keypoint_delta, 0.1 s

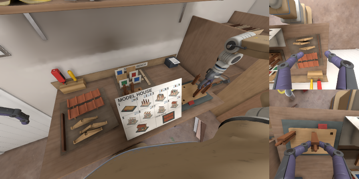R 480 480 423, -4 100 -1, -93 -4 -36, 14, tips 0 -14 145, 0 17 146. L -381 278 89, 0 100 0, -93 0 -37, 60, tips 0 38 146, 0 -38 147. Base. Head -21 50. Camera 644, 0 77 64, 100 0 0

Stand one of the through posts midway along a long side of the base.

R501504501486499494513500504t500526486i500461476 L500500500496500498504500501t500500501i500499500 B500500500
